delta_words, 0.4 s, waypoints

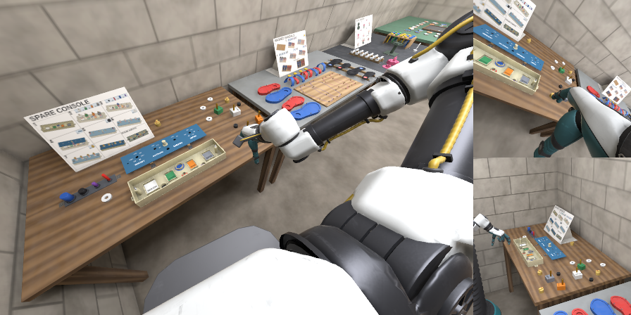R 47 453 387, 0 100 2, -42 -2 91, 96, tips 15 -12 123, 23 106 124, 6 106 125, -10 40 67, -21 39 60. Base. Head -25 52. Camera 704, 0 79 61, 100 0 0

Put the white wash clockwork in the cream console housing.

R right 111 up 15 away 117 tipaway 7 cw 10 tipright 3t500500500i499500500m500500500r500500499l500500500 E501500
